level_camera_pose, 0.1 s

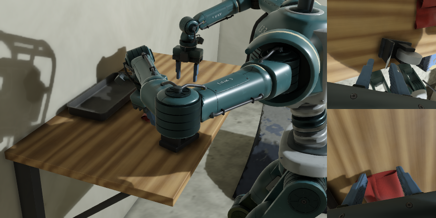R 107 622 1537, 0 100 0, 92 0 -39, 59. L -1 550 1051, 24 93 29, 59 -37 72, 32. Base. Camera 683, 1 45 89, 100 -2 0
R527655634500600500592500461059 L500637513524593529559463572032 B500500500

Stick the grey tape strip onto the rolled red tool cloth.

L500641514524593528559463571000
